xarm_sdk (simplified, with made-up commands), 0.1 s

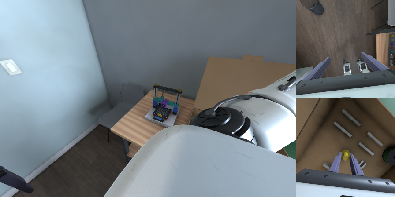R -183 -639 48, 0 0 -100, -51 86 0, 33. L 479 95 192, 0 0 -100, 0 -100 0, 128. Base. Head -60 34. Camera 114 -77 591, 41 -72 -57, -87 -50 0
right.set_servo_cartesian([-183.0, -638.6, 48.3, 180.0, -0.1, -149.0])
right.set_gripper_position(222)
left.set_servo_cartesian([479.1, 94.8, 192.1, 180.0, 0.0, 0.0])
left.set_gripper_position(850)
base.move(0.0, 0.0, 0.0)
head.move(-60.2, 34.4)

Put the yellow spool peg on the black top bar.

right.set_servo_cartesian([-182.7, -638.4, 48.4, 180.0, 0.0, -149.1])
right.set_gripper_position(59)
left.set_servo_cartesian([479.1, 94.7, 192.1, 180.0, 0.0, 0.0])
base.move(-0.2, 0.0, 0.0)
head.move(-60.1, 34.4)
